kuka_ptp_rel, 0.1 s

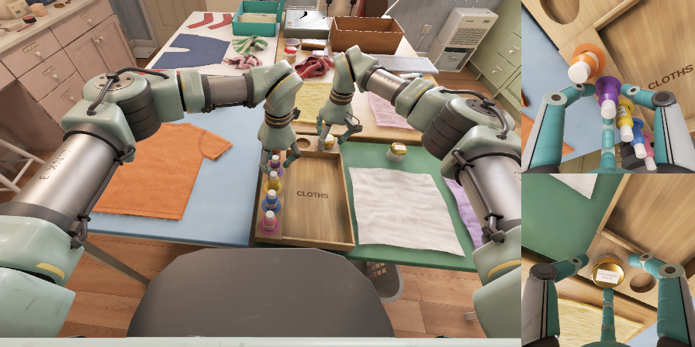R joints 82 24 -85 57 -131 107 95, 637 -218 48, -1 0 -100, 12 99 -1, 65, tips 0 -40 147, 36 21 146, -35 20 146. L joints 88 5 -94 79 -122 102 -54, 519 -42 71, 0 -1 -100, -12 -99 1, 43, tips 0 29 147, 26 -15 147, -26 -15 146. Torso joints 325. Base. Head 0 52. Camera 103 -1 553, 62 0 -79, 0 -100 0

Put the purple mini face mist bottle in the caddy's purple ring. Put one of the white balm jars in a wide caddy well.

R: PTP_REL {A1 0.81, A2 -0.06, A3 -0.20, A4 -0.12, A5 0.20, A6 0.70, A7 -0.39}
R: GRIP(65.3)
L: PTP_REL {A1 1.80, A2 0.05, A3 0.40, A4 0.14, A5 1.07, A6 1.23, A7 -0.57}
L: GRIP(43.0)
